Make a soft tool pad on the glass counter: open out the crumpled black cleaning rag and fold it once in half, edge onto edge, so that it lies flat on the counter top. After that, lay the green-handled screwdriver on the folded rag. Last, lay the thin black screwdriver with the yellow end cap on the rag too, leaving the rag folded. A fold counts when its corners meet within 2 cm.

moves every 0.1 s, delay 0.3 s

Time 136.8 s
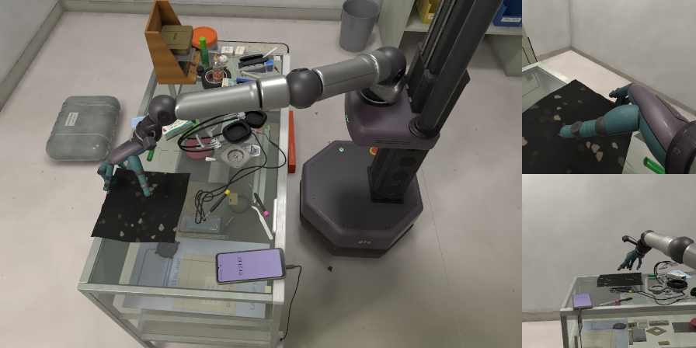C554 R410710395494593464401490492089t577489607i521604625m505584611r488589619l460563600e527663437

R491502496503507508500t510503492r500504501l498500501
R492503496503506508500t509503492r500504501l498500501
R493503496503505508500t508503493l498500501
R493503497503504508500t508504492r500504501l498500501
R493504498503504508500t508503492r500504501l498500501
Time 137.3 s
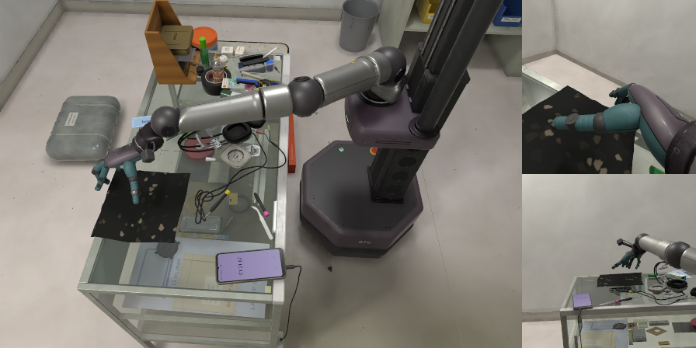C554 R405711393481593469402480501085t593493595i521605625m505584611r488595621l458565602e528668434

R493505498502503508500t508504491r500504500l497501501
R493505498503503508500t507503491r500504500
R494505498502503508500t507504490r500504500l497501501
R496503498502503506500t507504490r500504500l498501501
Rt506504491r499504500l498501501
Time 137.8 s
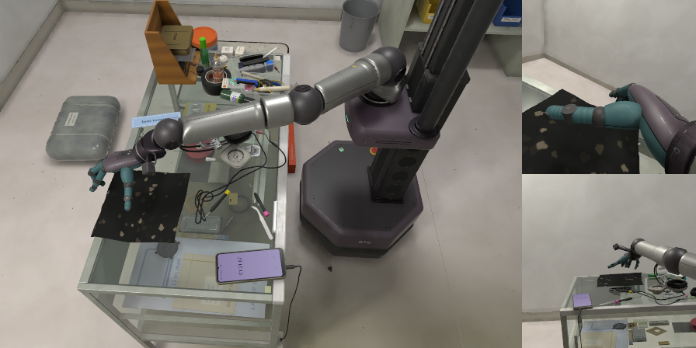C554 R402712392470592474405470505080t605499582i521605625m505584611r488602621l456568603e528673432

Rt505504492l498502501
Rl500504501
Rl501505501
Rl502505501
Rl502504501
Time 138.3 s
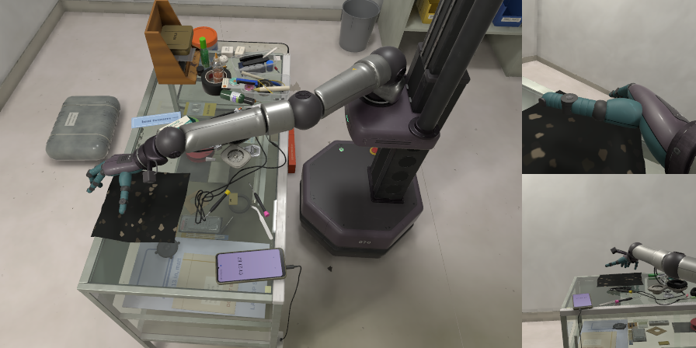C554 R400713391465591477406465507074t614505569i521605625m505584611r487607621l454571605e529676432

R501500501l503504501
R501501501l503504501
R500503501501500501500l503504501
R500503501l504504501
R500504501l504505500
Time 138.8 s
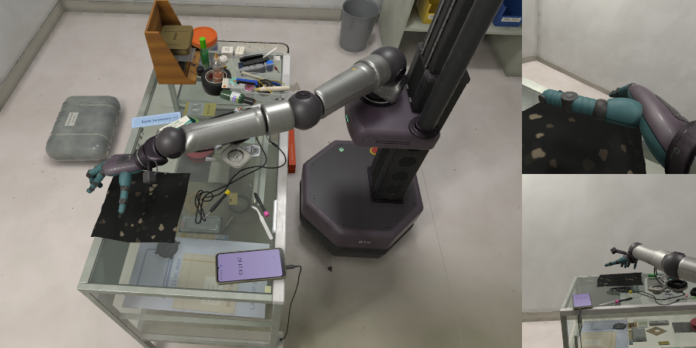C554 R400714391465591477406465507073t614506568i521605625m505584611r487607621l458578607e529676432

R501504502l504505500
R501504502501500501500l504505500
R501503502l505504500
R501502501l505504500
Rl504504499
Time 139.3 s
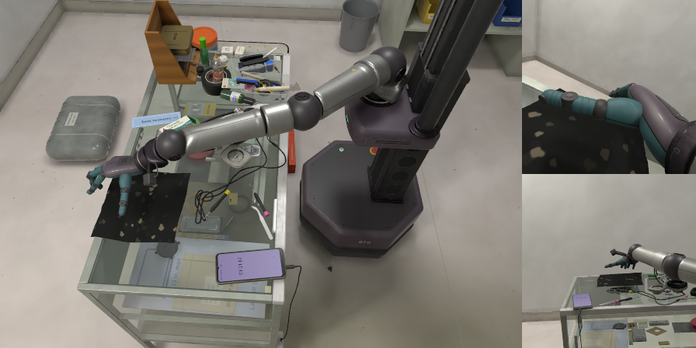C554 R399716391464591478407464506073t614506568i521605625m505584611r487607621l464586608e528677432

Rl502504499
Rl501504499
hold
Rl500502500
R501500501l499502500
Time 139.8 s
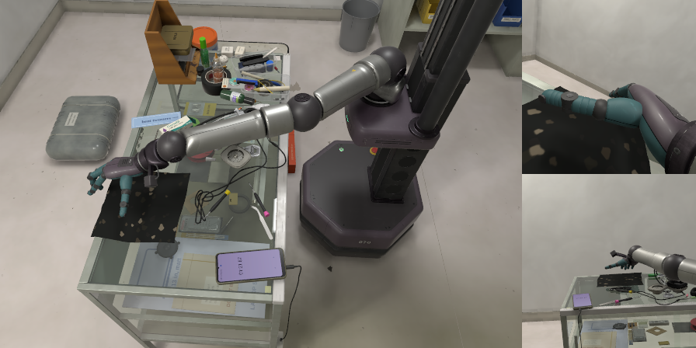C554 R399716391463590478407464506073t614506568i521605625m505584611r487607621l469593606e528678432

R501506502l499503499
R501513502l499504498
R501519502l500504498
R502522502l500502499
R506519502e505512492
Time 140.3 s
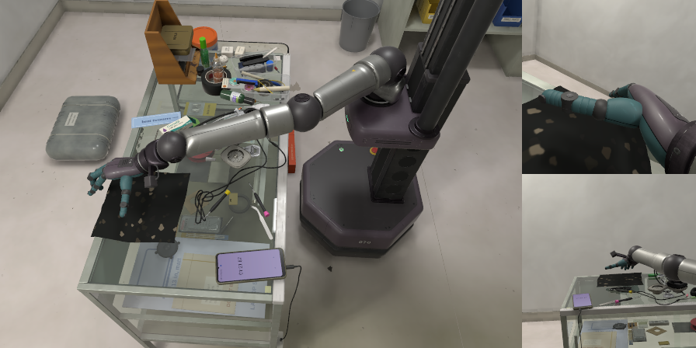C554 R399718391463591478407464506073t614506568i521605625m505584611r487607621l469597606e528679432

R509513502500500499500
R512504501
R512497501500500498500
R509492501
R506488501500499498500
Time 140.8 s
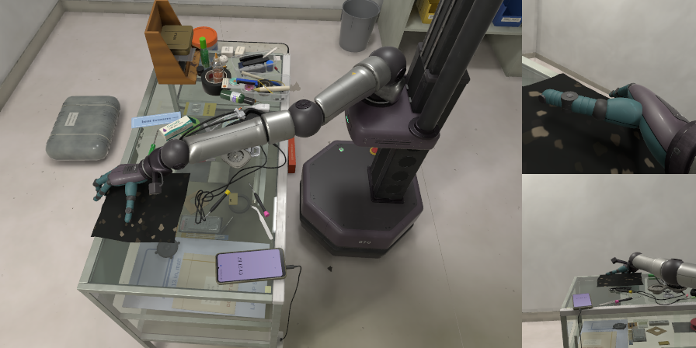C554 R401725392464591478407464506073t614506568i521605625m505584611r487607621l469599605e530682429

R504487502499499497500
R504485501498498496500
R505484502498497495500
R507485502497496494500
R507487502497496493500
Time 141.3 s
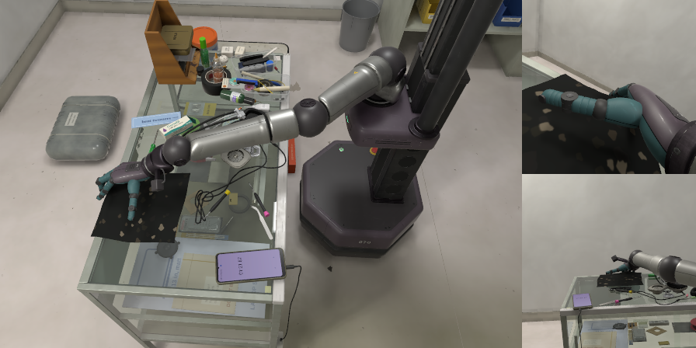C554 R403722392467592477406468505074t614506568i521605625m505586612r487607621l469599605e532677428

R507488503497495492500
R507488503497495492500
R507488503497495492500
R507489502496495492500
R506488503496494492500
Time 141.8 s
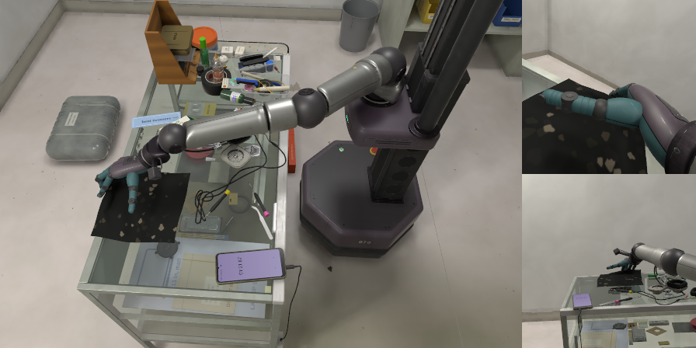C554 R406717392477593472403477501073t614506568i521605625m505584611r487607621l469599605e530671431

R506489503496494492500
R506489503496494492500
hold
hold
R502497501499499498500
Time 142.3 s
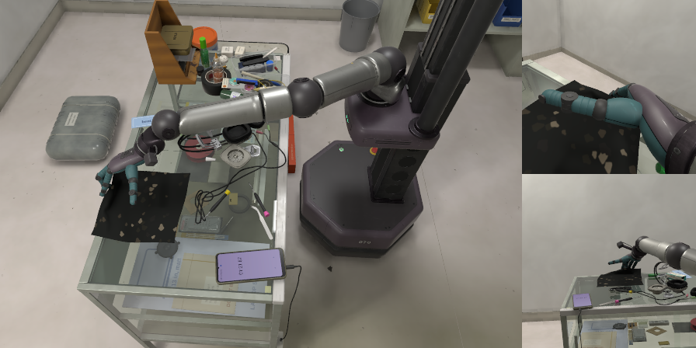C554 R408713392490594466401487494073t614506568i521605625m505584611r487607622l469599605e527667436

hold
hold
R501499501500500500500
hold
Rt496497508
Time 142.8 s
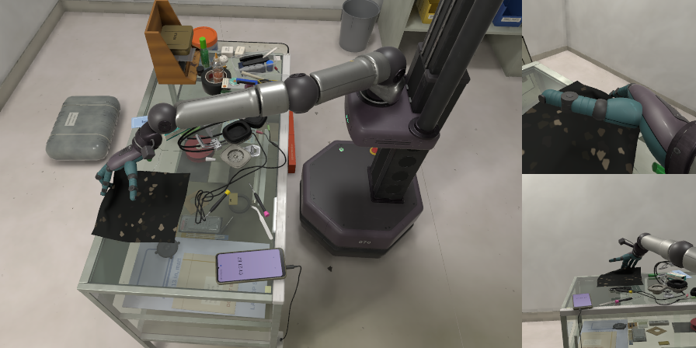C554 R409712392494593465401490492073t614506568i521605625m505584611r487607622l469599605e525667438

Rt493495512
Rt493495511
Rt492495511
Rt492495510
Rt491496510
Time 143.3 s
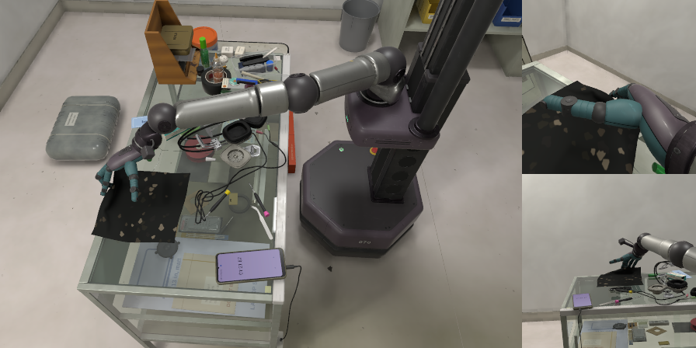C554 R409712392493593465401490492078t608501578i521605625m505584611r487607622l469599605e525667438

Rt491496510
Rt491496508
Rt492497507
Rt490496508l501499501
Rt488496509
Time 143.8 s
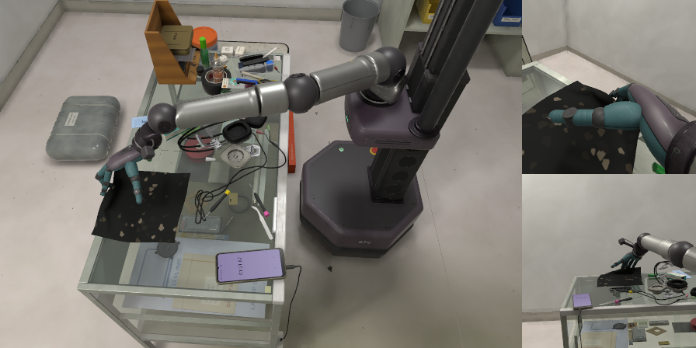C554 R409712392493593465401490492084t595495594i521605625m505584611r487607622l468599605e525667438

Rt487497509
Rt487498508l500501500
Rt486498508l500502499
Rt485497508l500502499
Rt493498504l499503498
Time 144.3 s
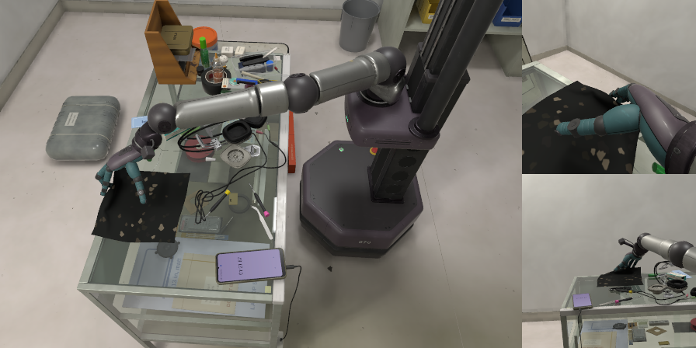C554 R409712392493593465401490492089t577490607i521605625m505584611r487607622l469598605e525667438

Rt485498506l500501499
Rt486499505
Rt487500505l500498501
Rt486500504l500497501
Rt485500504
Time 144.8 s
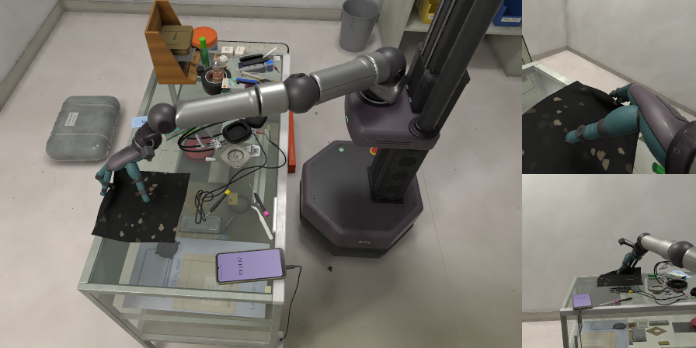C554 R409712392493593465401490492093t555486617i521605625m505584611r487607622l468600604e525667438

Rt486500503
Rt486500502l500498501
Rt486500501
Rt490501501
hold
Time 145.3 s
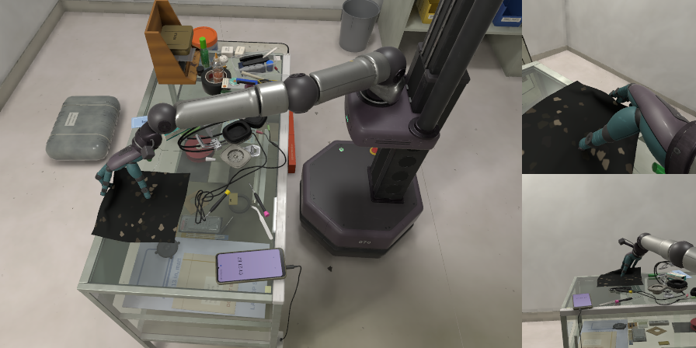C554 R409712392493593465401490492093t534486622i521605625m505584611r487607622l468597605e525667438

hold
Rt497513502i501503499
Rt496524504i501491503
Rt496530504i503487504
Rt499528501i504487503
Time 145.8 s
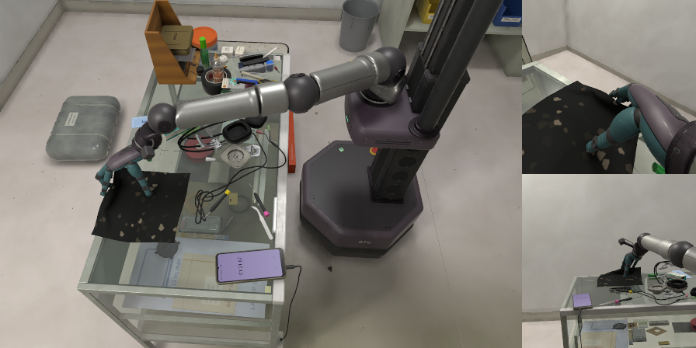C554 R409712392493593465401490492090t524489624i521605624m505584611r487607622l468596606e525667438

Rt500520499i503487502
Rt501512498i501487502
Rt501507498i499487501
Ri499487500
Ri499487499
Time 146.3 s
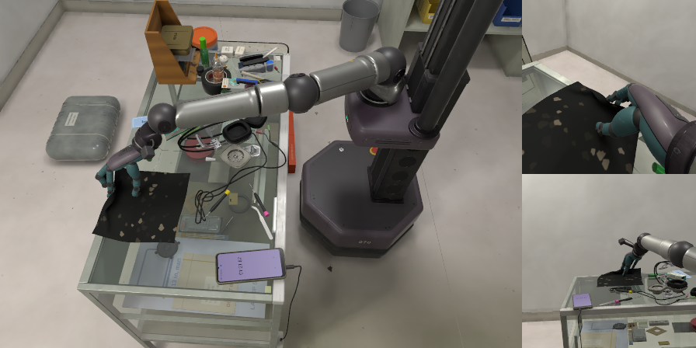C554 R409712392493593465401490492041t521526626i525582629m505584611r487607622l468596606e525667438

Ri499487499
Ri498487498
Ri498489498
Ri499495499
Ri500498499
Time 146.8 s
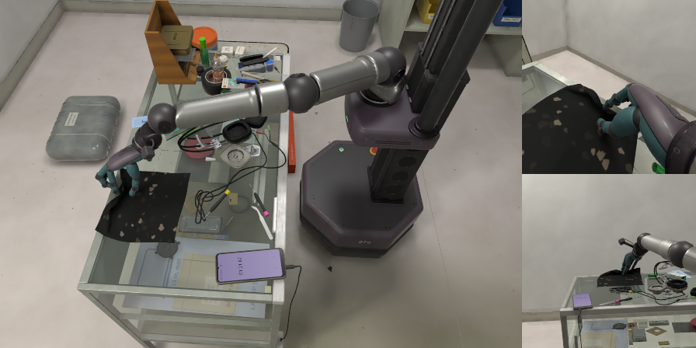C554 R409712392493593465401490492028t522530625i523563629m505584611r487607622l468596606e525667438

Ri500499499
Ri500498499
Ri500496498
Ri500499499
Ri499506500
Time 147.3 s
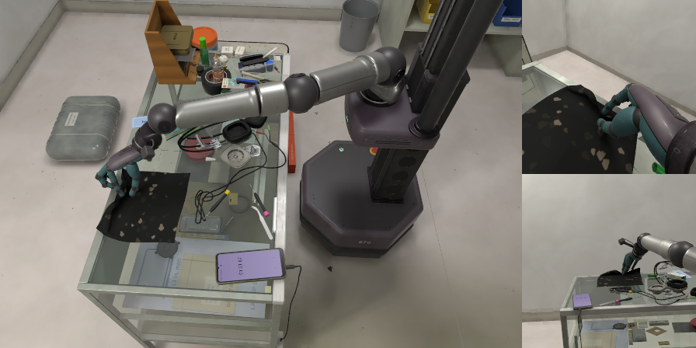C554 R409712392493593465401490492024t522530625i522556626m505584611r487607622l468596606e525667438

Ri499506500
Ri499506500
Ri500506500
hold
Ri500506500
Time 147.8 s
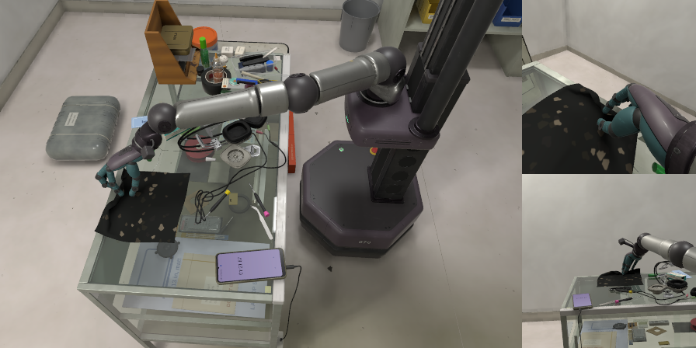C554 R409712392493593465401490492026t522530625i521559625m505584611r487607622l468596606e525667438

hold
hold
hold
hold
hold
